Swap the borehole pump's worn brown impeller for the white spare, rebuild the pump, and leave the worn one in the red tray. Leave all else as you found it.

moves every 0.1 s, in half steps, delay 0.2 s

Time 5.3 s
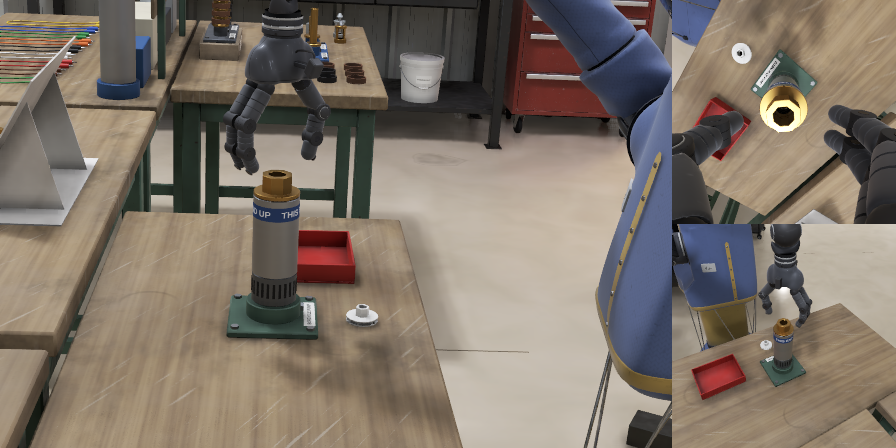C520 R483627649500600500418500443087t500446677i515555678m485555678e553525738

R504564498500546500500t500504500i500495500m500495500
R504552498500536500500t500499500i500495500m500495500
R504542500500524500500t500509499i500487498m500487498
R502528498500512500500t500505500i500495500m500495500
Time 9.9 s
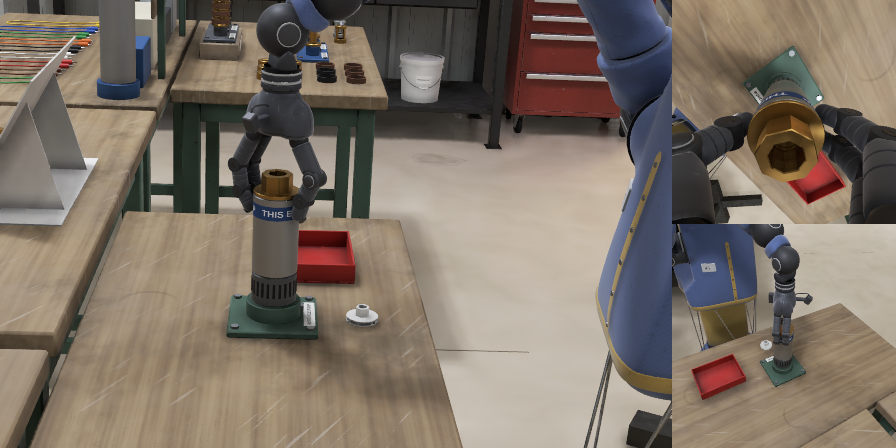C520 R483645649500600500412500548064t500457676i515543678m485543678e576507707

Rt500496500i500503500m500503500
R502498498t500497500i500503500m500503500
R502498498500500500500
R502498498500502500500m500501500e488506508
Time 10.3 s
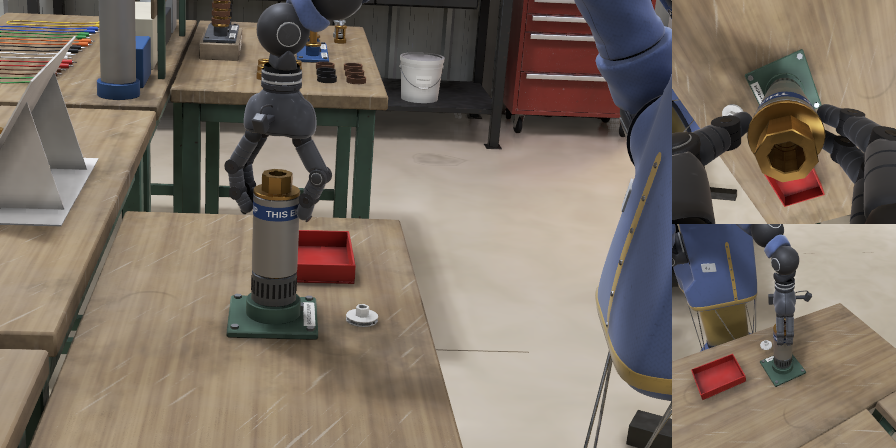C520 R484645649500600500409500541071t500453676i515546678m485546678e576507707

R502498498500524500500e469516535
R500498498500552500500e447530565
R500498498500580500500
R500498498500596500500
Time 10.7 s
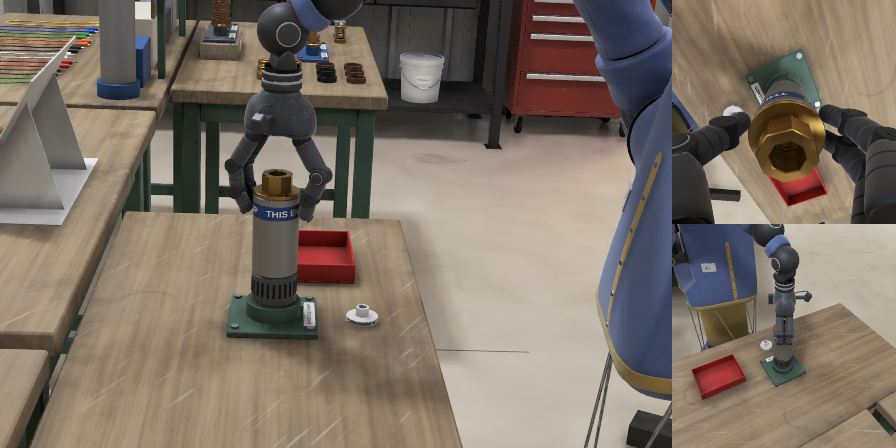C520 R484645649500600500414500552073t500452676i515547678m485547678e570510715

R502498496502604500500
R502498496502604500500
R500498496500606500500
R500498498500604500500
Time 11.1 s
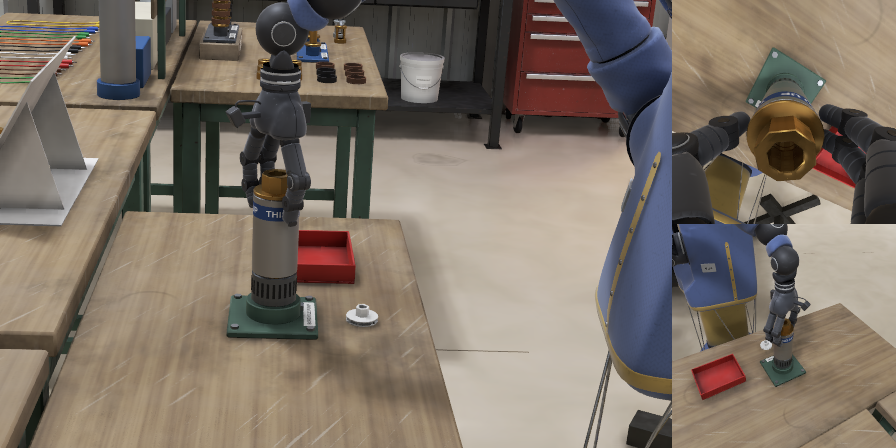C520 R483645649500600500470500596073t500452676i515547678m485547678e563515724

R500498500500604500500
R502498498500606500500
R502500498500606500500
R500500498502604498500e468534517
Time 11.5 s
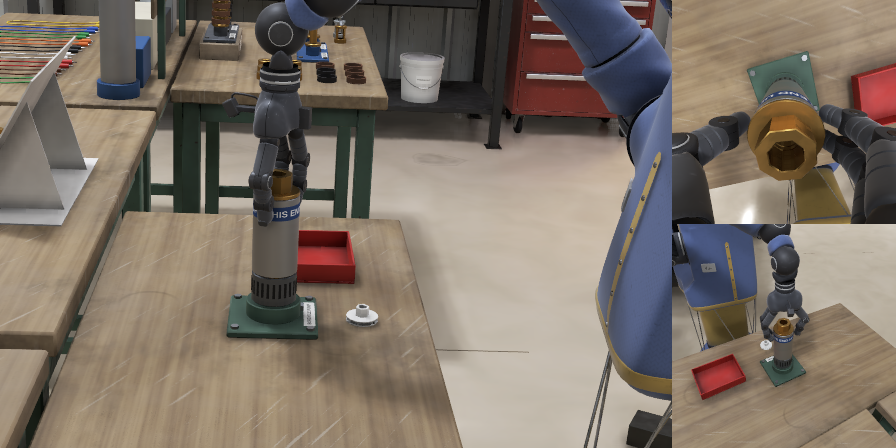C520 R483645649500600499548501588073t500452676i515547678m485547678e555523733

R500498498502604498500
R502498498500602500500
R502498500500596500500e474532520
R502498500502588500500
